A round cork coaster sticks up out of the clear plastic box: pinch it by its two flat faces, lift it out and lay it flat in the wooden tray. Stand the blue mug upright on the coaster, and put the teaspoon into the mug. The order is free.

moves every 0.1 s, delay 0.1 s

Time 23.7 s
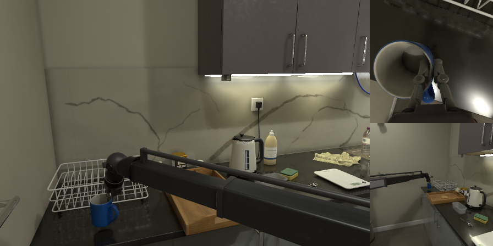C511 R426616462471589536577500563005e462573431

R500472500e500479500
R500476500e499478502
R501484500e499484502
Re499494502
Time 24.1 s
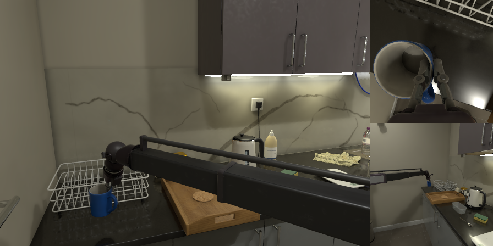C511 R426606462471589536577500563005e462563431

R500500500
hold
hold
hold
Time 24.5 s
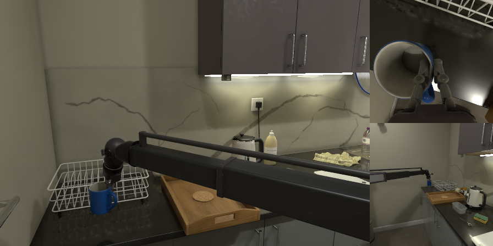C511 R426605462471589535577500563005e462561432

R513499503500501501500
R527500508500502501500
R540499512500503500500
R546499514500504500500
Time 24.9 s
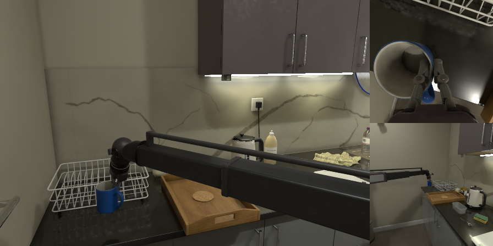C511 R434605464472589536579500562005e467561433

R549499515500505500500
R550500515500505500500
R549500515499505501500
R548500516500505501500
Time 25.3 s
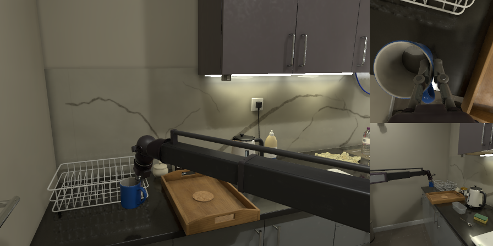C511 R456605471474589538583500556005e486561437

R548500517500505500500
R548499519500505500500
R547499520500505500500
R546499521500505500500
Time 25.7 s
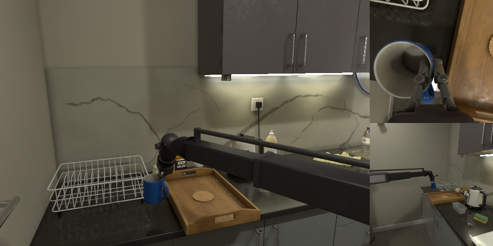C511 R474605479477589539586501550005e504561443

R545500523500506500500
R544500525500506500500
R544500527500506500500
R543500528500506500500
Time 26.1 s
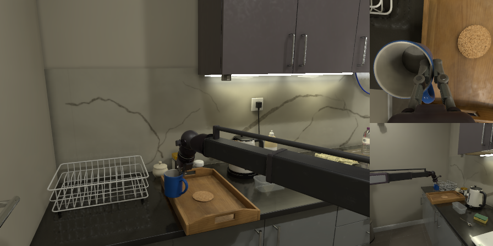C511 R496605491481589541591500542005e521561451

R542500530500506500500
R541500530500506501500
R541500530500506501500
R539499529500506500500
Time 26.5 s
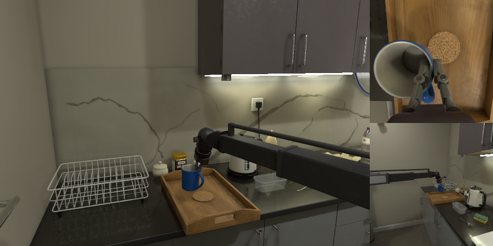C511 R515605505484589543594501533005e536561463

R531499523500504500500
R521499515500503500500
R511499507
hold
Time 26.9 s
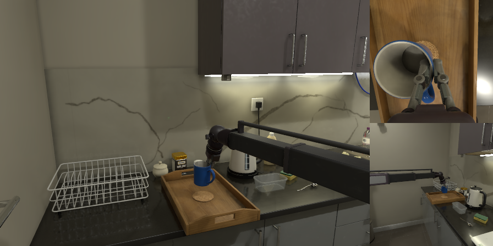C511 R527605514487589544596501527005e547561472

hold
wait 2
R500500500
R500505500e500506500
R500513499e500514499
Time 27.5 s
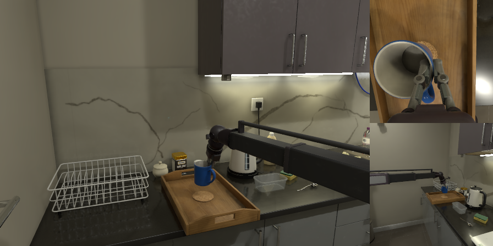C511 R527605514487589544596500527005e547561472

R500521499e500519500
R500525500e499522501
R500526500e499522502
R500524500e500521501
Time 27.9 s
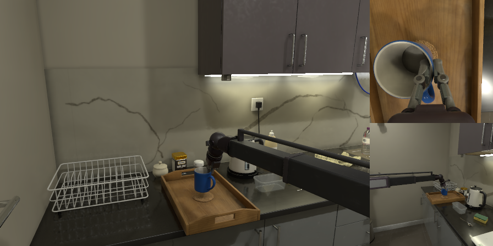C511 R527614514487589543596500527005e547569473

R500520499e501522498
R500511499e501514498
Re500504499
R500500500
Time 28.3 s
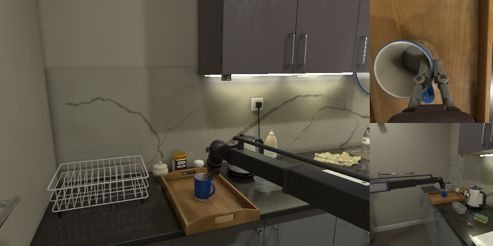C511 R527620514487589544596501527005e547577472

hold
hold
R500501500501500500522
hold
hold
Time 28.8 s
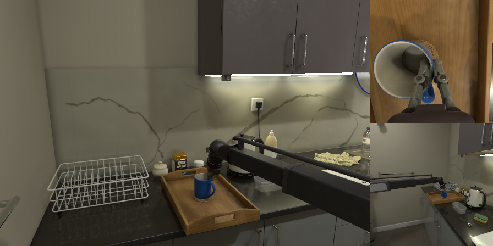C511 R527620514487589544596501528005e547577472

hold
hold
hold
R500499500
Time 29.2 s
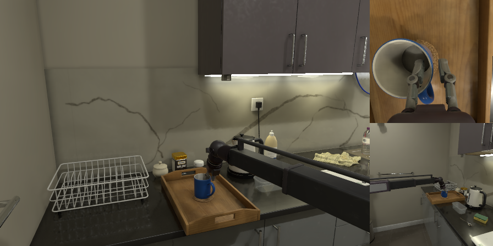C511 R527621514487589544596501528027e547577472

hold
hold
hold
R500498500
R500493500e500493501
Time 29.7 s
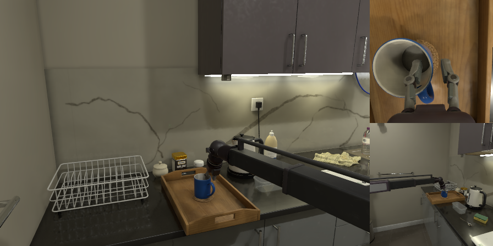C511 R527621514487589544596500528028e547577472

R500485500e500485501
R500478500e500480500
R500476500e500478500
R500479500e500479501
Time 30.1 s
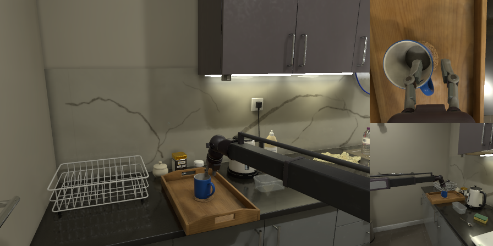C511 R527614514487589544596501528028e547572472

R500487500e500487501
hold
hold
hold
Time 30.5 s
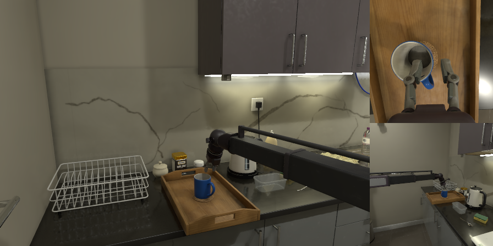C511 R527609514487589544596501528028e547566472

hold
R513500503499504500500
R527501507498508500500
R539501509498512500500
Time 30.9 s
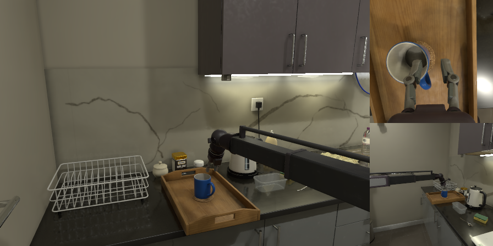C511 R531609515489589544597501524028e549566473

R546501510498515500500
R548500510499515499500
R549500511499516499500
R549501510498516500500
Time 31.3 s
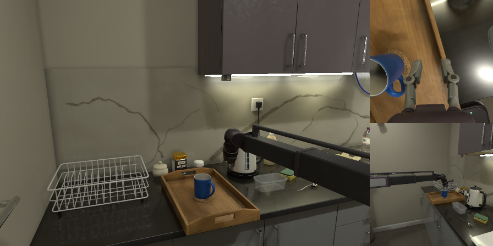C511 R551610520499590543600501502028e562566477

R550501510498516500500
R549500509499516499500
R548499508500516499500
R550499508500517499500
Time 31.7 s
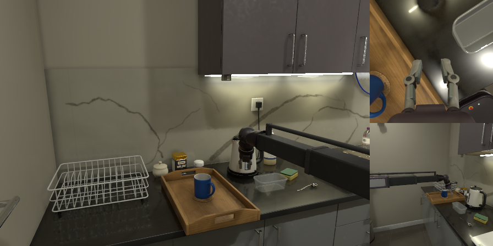C511 R570610524508591541598500480028e577566482

R550499508500517499500
R549500508500517499500
R549499507500517499500
R549499507500517499500
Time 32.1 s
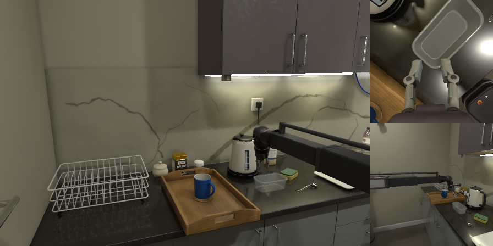C511 R594610528520591537588500453028e592566486

R549499506500517499500
R549498506501517499500
R550498506501517498500
R549498505501517498500
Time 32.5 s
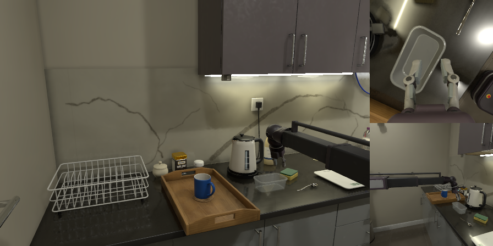C511 R613610531529590532575499434028e607566492

R548498505502517498500
R548498505502517498500
R547498504502516498500
R537498503502513498500
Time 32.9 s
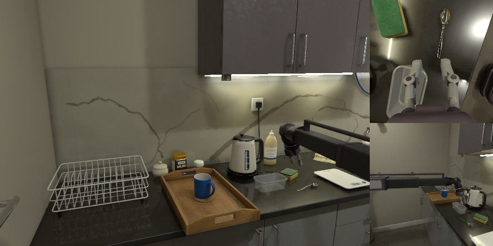C511 R638609534540589524553499415028e622566497

R525499502501509498500
R511499501
R503499500500501500500
hold
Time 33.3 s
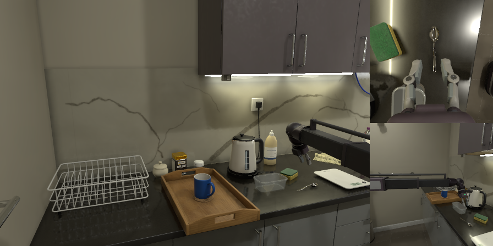C511 R647608535544588521543500410028e630566500

R500500500
hold
R500504500e499504500
R500510500e499511500
R500517500e500517500
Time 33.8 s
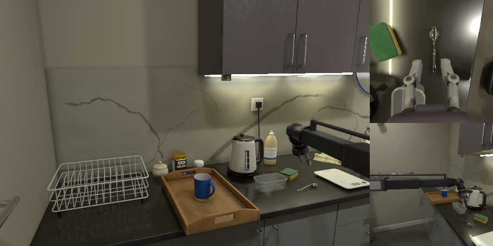C511 R647610535543588521543500410028e630566500

R500523500e501520501
R500528500e502522502
R500528500e501522501
R500527500e500522501
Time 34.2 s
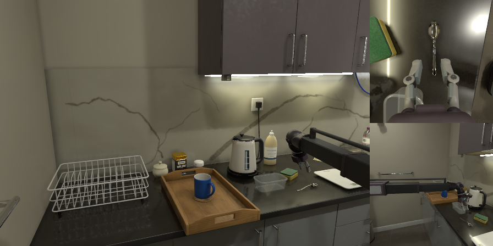C511 R647619535542588520543500410028e631575500

R500526500e500521500
R500526500e499522500
R500526500e500522500
R499526500e500521500
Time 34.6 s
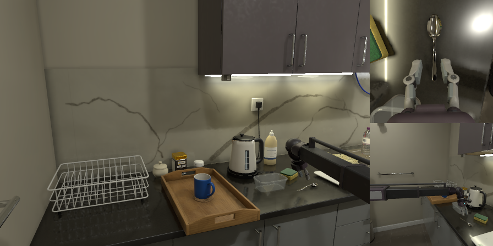C511 R647629535542588520543500410028e631585501

R500525500e499521500
R500521500e498522499
R500513500e498515499
hold
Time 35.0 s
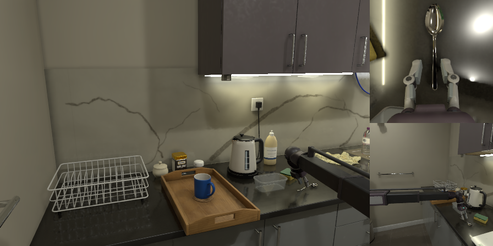C511 R647639535543588521543500410028e630595500

hold
hold
hold
R500500500500501500490
R499502499499501502500
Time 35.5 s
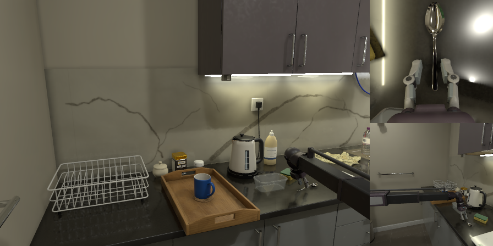C511 R647639535543588521543500410028e630596500

R498505498498502505500
R499506498497502506500
R499505498497502507500
R498504498498502506500
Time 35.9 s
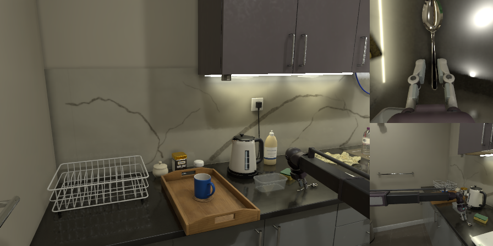C511 R646640534539591517541500409018e632596501

R499502499499501504500
R500501500499500502500
R500500500500500500500
hold
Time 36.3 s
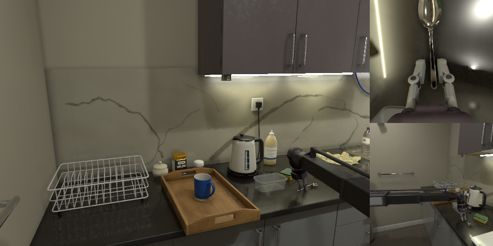C511 R646642534533593514539500408018e634596502

hold
hold
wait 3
R500499500500500499482
hold
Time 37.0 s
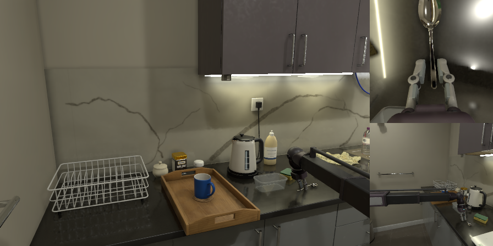C511 R646641534534593515539500408018e634596502

hold
R500500500
hold
hold
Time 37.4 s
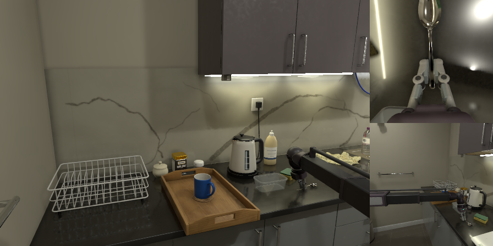C511 R646641534534593515539500408007e633596502

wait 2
R500499500
R500494500e499495500
R500488500e499488500
R500481500e499483500
R500476500e498479500
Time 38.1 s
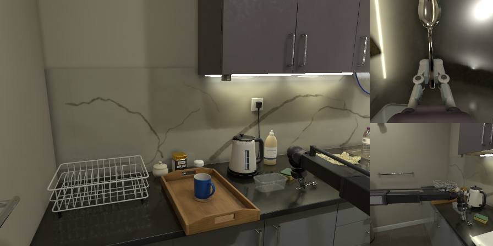C511 R646639534535593515539500408007e633594502

R500472500e497478499
R500471500500500500500e497478499
R500472500e498478499
R500472500e499479500
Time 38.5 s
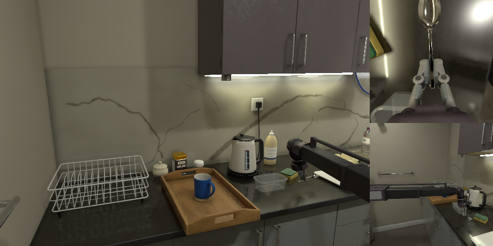C511 R646629534536592515539500408007e633584502

R500473500e500478500
R500472500e499478500
R500472500e499479500
R500472500e499478500
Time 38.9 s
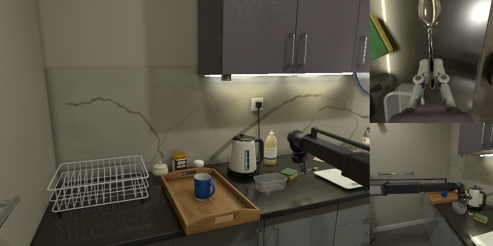C511 R646619534536592515539500408007e633574502

R500472500e500479500
R500473500e500479500
R500474500e500479500
R500477500e501479501
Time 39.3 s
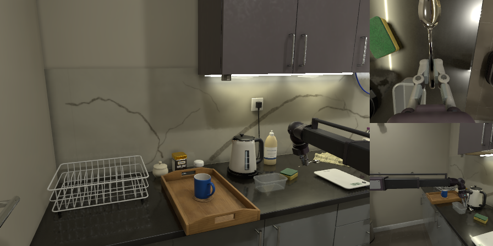C511 R646608534536592515539500408007e633564502

R500483500e502482501
R500491500e501491501
hold
hold
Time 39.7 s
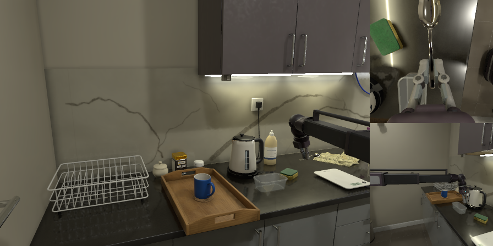C511 R646601534535593515539500408007e633556502

R486500500504503502500
R471500500509507505500
R457500499512510508500
R450500499514512511500
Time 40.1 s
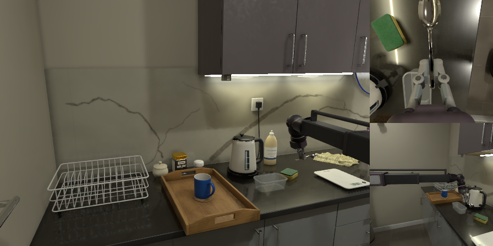C511 R642602534533593518536505407007e629556500

R446499499514513512500
R446498498513513513500
R446498497512513514500
R447497497511513514500
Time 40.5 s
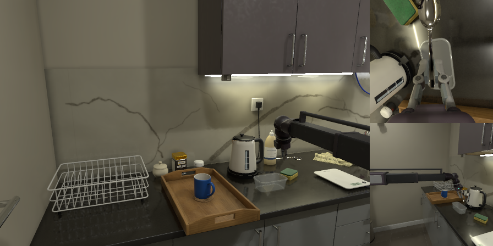C511 R617601533521592533512531406007e613556493

R447496496510512515500
R447496496510512516500
R447496495509512516500
R447495494507511517500
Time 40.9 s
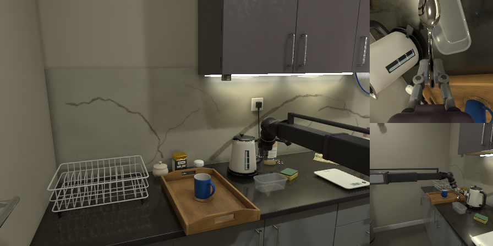C511 R593600530507589544485545412007e598556486

R447494493506511517500
R447494493506511518500
R447493493505511518500
R448493492504511518500
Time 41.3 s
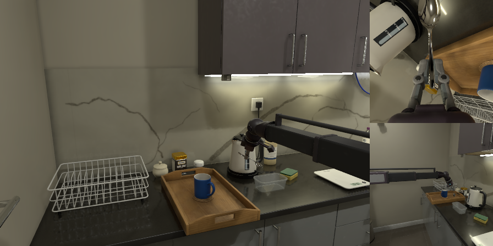C511 R569598527493585553458545421007e583556479

R448492491503511519500
R448492490502510520500
R447492489502510520500
R448491489501510520500
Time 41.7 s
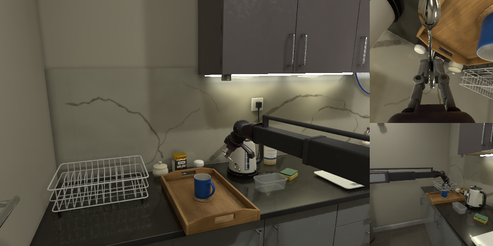C511 R546594523479578558434533432007e568556473

R448491489500509520500
R450490488498508520500
R461492490498507516500
R475494493499505511500
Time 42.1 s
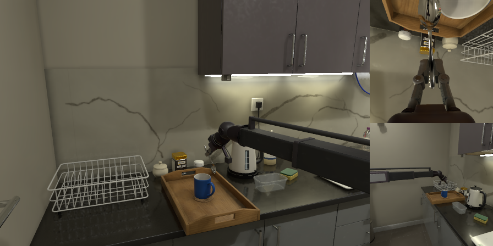C511 R523591517465570562418509443007e554556466

R487497497500502506500
hold
hold
R501500500
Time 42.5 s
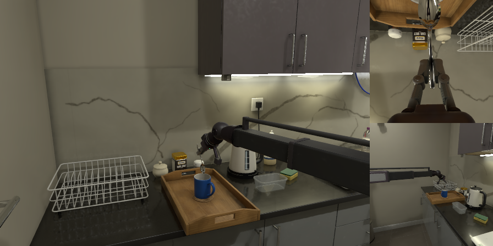C511 R516589515461567563415500447007e549556464

hold
R500504500e501505500
R500512500e501512500
R500519500e500519500
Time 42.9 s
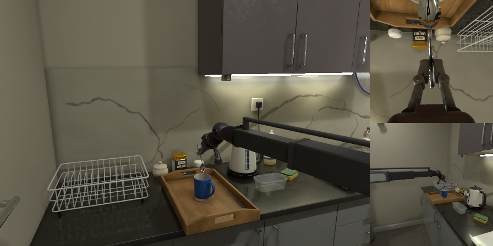C511 R516590515461567563415500447007e549557464

R500524500e500521501
R500528500e499522503
R500528500e499522502
R500526500e500521501
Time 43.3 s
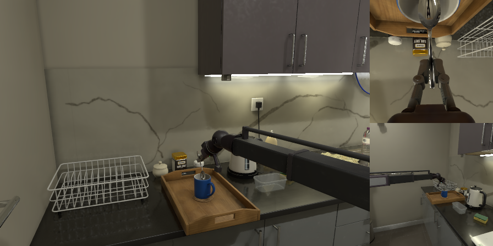C511 R516599515461568562415500447007e549566465

R500525500e500521500
R501525500e500521501
R500524500e501521500
R500520500e501521499
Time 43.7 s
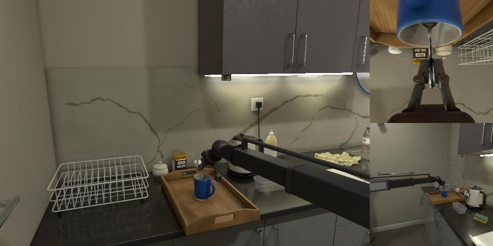C511 R516609515461568562415500447007e549576465

R500513500e501515498
hold
hold
hold
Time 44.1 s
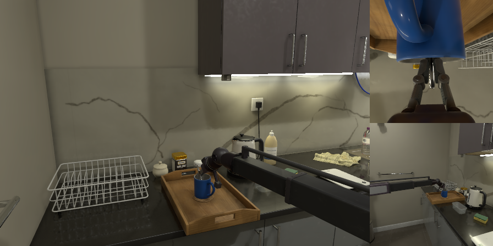C511 R516615515461567563415500447007e549583464

hold
R500500500500500500513
hold
hold
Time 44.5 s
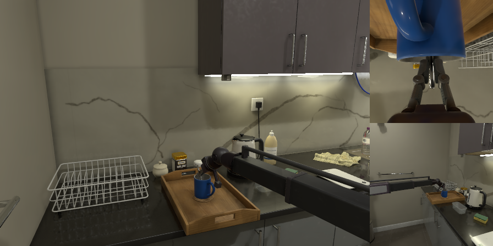C511 R516615515461567563415500447008e549582464

hold
R500499499
R501494497503500502500
R504488494507500505525
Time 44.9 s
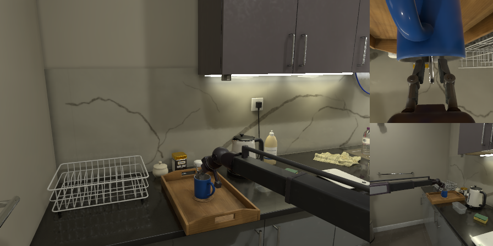C511 R516615515461567563415500447020e549582464

R511486482509500506500
R519486470509500505500
R523488461507500504500
R524492459504500502500
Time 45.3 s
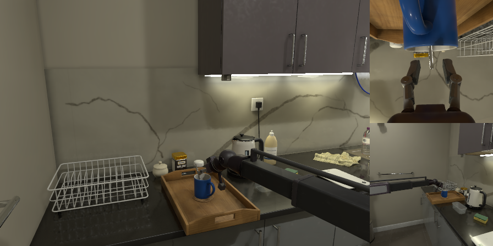C511 R521610508456556570415500447039e557582453

R520496466502500501500
R514498477
R507500489
R502500497
